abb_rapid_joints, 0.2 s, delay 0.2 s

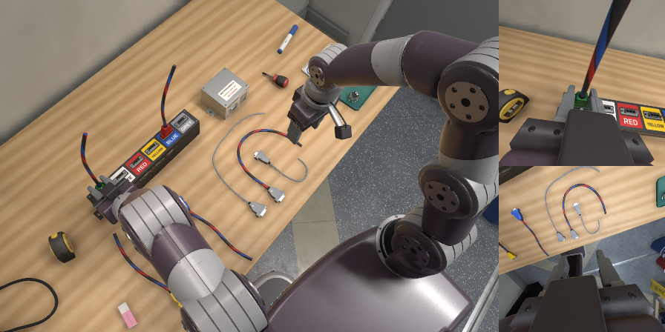R joints 3 19 -5 126 0 40 -3, 387 -208 303, 0 0 -100, 0 -100 0, 54. L joints -2 55 28 85 14 -48 -3, 629 212 116, 84 15 -52, 18 -98 0, 27. Torso joints 845. Camera 185 221 1065, 25 -33 -91, -64 -76 10
T_ROB_R: MoveAbsJ [3.2,19.2,-4.8,125.9,-0.3,39.6,-3.1], vmax, fine, tool0;
T_ROB_R: g_MoveTo 54.0;
T_ROB_L: MoveAbsJ [-1.7,55.5,28.1,85.2,13.9,-48.0,-3.2], vmax, fine, tool0;
T_ROB_L: g_MoveTo 27.5;
Set_torso [845.0];

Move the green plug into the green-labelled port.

T_ROB_R: MoveAbsJ [3.2,19.3,-4.8,126.0,-0.2,39.5,-3.1], vmax, fine, tool0;
T_ROB_L: MoveAbsJ [-2.1,52.6,29.9,88.6,13.8,-50.6,-2.4], vmax, fine, tool0;
T_ROB_L: g_MoveTo 45.7;
